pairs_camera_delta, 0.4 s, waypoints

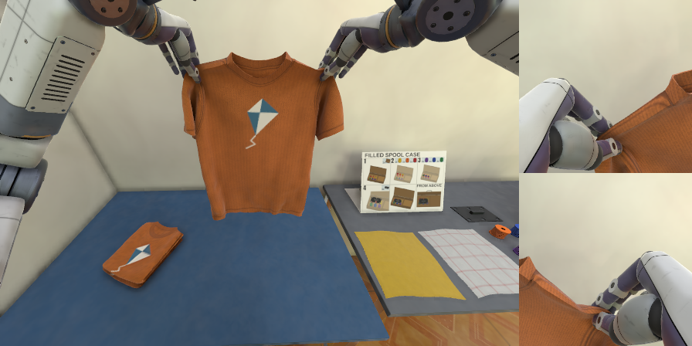R 145 -226 407, -40 40 82, 0 -90 43, 0, tips 14 41 124, 22 51 126, 6 51 126, -12 47 122, -28 49 109. L -143 -224 410, 14 44 89, 0 90 -44, 0, tips 17 -39 126, 20 -51 126, 8 -51 127, -13 -47 122, -28 -49 109. Base. Head 0 34. Camera 699, 0 -82 -57

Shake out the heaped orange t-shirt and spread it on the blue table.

R: position x=+0 y=+93 z=+34 rotation rx=+0.1 ry=+0.1 rz=+0.0 thumb thumb_x=+6 thumb_y=+33 thumb_z=-17 index index_x=-2 index_y=-21 index_z=-10 middle middle_x=-1 middle_y=-11 middle_z=-6 little little_x=+0 little_y=+0 little_z=+0 | L: position x=+0 y=+92 z=+33 rotation rx=+0.3 ry=+0.0 rz=+0.0 thumb thumb_x=+3 thumb_y=-36 thumb_z=-18 index index_x=-1 index_y=+21 index_z=-9 middle middle_x=-4 middle_y=+12 middle_z=-7 ring ring_x=+0 ring_y=+0 ring_z=+0 little little_x=+0 little_y=+0 little_z=+0 | base forward=+0 left=+0 turn_left=+0.0 | head pan=+0.0 tilt=+0.1
